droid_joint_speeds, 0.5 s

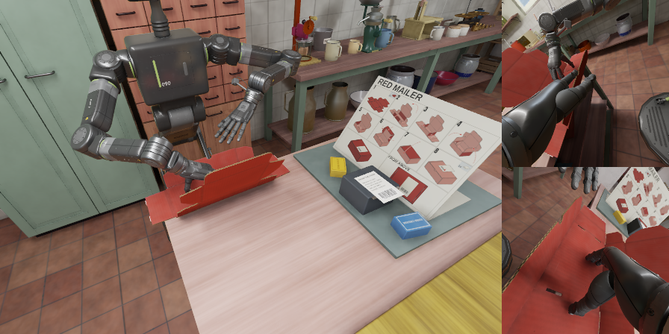R joints 62 25 -56 77 84 -72 -47, 530 -58 835, 2 2 -100, 9 100 2, 96, tips 15 -11 122, 21 105 125, 4 109 125, -12 107 122, -28 103 103. L joints 58 67 -63 130 85 -51 -2, 348 143 894, -7 -15 -99, -50 86 -10, 48, tips 68 -88 86, 34 -146 93, 6 -156 99, -24 -148 93, -50 -124 82. Torso joints 260. Base. Camera 1175 -182 1430, -71 33 -62, 45 89 -4

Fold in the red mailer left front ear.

[0.00, 0.00, 0.00, 0.00, 0.00, 0.00, 0.00, 0.08, 0.000, 0.000, 0.000, 0.000, 0.000, 0.000, 0.000, -0.004, 0.000, 0.000, 0.000, 0.000, 0.000, 0.000, 0.000, 0.08, 0.01, 0.06, -0.12, -0.18, -0.13, 0.45, 0.49, 0.000, 0.000, 0.000, 0.000, 0.000, 0.000, 0.000, 0.000, 0.000, 0.000, 0.000, 0.000, 0.000, 0.000, 0.000, 0.000, 0.000, 0.000, 0.000]
